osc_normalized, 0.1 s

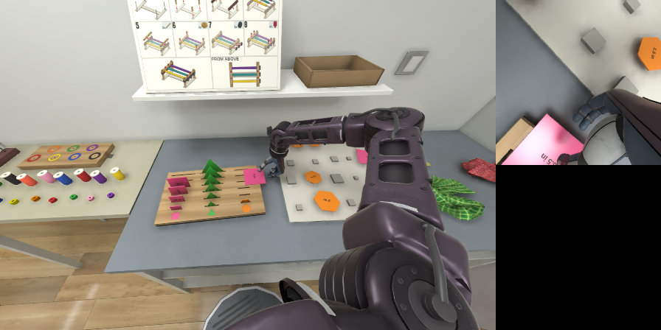R 475 -308 43, 23 61 -76, -28 -71 -65, 41, tips 13 14 104, 20 69 105, 5 66 105, -8 34 56, -18 33 50. Base. Head -28 47. Camera 121 -41 556, 60 -32 -73, -47 -88 0

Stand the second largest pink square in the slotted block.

[-0.003, -0.001, -0.014, 0.005, -0.003, 0.000, 0.18, 0.000, -0.007, 0.003, 0.000, -0.010, 0.001, 0.000, -0.006, 0.003, -0.006, -0.004, -0.001, 0.000, 0.000, 0.000, 0.000, 0.000, 0.000, 0.000, 0.000]
